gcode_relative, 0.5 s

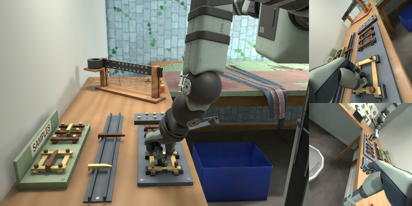R 328 -208 68, -1 0 -100, 36 93 -1, 81, tips 13 -10 103, 18 89 104, 3 90 105, -11 90 102. L 438 253 25, 0 -1 -100, -64 77 0, 0, tips 13 -30 105, 14 -47 106, 5 -37 57, -8 -34 51. Base. Camera 440 859 399, 3 -94 -34, -100 -3 1

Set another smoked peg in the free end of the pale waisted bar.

T2 G91 G1 X-0.2 Y0.5 Z11.4
